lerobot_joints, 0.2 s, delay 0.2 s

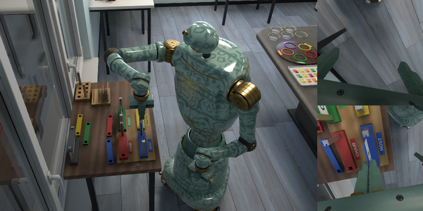R joints 105 28 -83 113 138 -119 71, 428 -78 987, 0 0 -100, -82 57 0, 1. L joints -3 9 -8 125 61 -139 76, 317 234 685, 0 0 -100, -18 98 0, 110. Torso joints 257. Base. Camera 1097 775 2029, -50 -55 -67, -75 66 2
{"right_j1.pos": 105.3, "right_j2.pos": 27.5, "right_j3.pos": -83.1, "right_j4.pos": 112.7, "right_j5.pos": 137.5, "right_j6.pos": -119.4, "right_j7.pos": 70.9, "right_grip.pos": 1, "left_j1.pos": -3.3, "left_j2.pos": 9.2, "left_j3.pos": -7.5, "left_j4.pos": 124.5, "left_j5.pos": 60.6, "left_j6.pos": -139.4, "left_j7.pos": 75.7, "left_grip.pos": 100, "t1.pos": 256.5, "forward.pos": 0.0, "left.pos": 0.0, "turn_left.pos": 0.0}

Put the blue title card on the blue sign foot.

{"right_j1.pos": 102.7, "right_j2.pos": 27.9, "right_j3.pos": -83.7, "right_j4.pos": 113.6, "right_j5.pos": 134.1, "right_j6.pos": -118.2, "right_j7.pos": 70.4, "right_grip.pos": 0, "left_j1.pos": -3.3, "left_j2.pos": 9.2, "left_j3.pos": -7.5, "left_j4.pos": 124.5, "left_j5.pos": 60.6, "left_j6.pos": -139.4, "left_j7.pos": 75.7, "left_grip.pos": 100, "t1.pos": 256.5, "forward.pos": 0.0, "left.pos": 0.0, "turn_left.pos": 0.0}
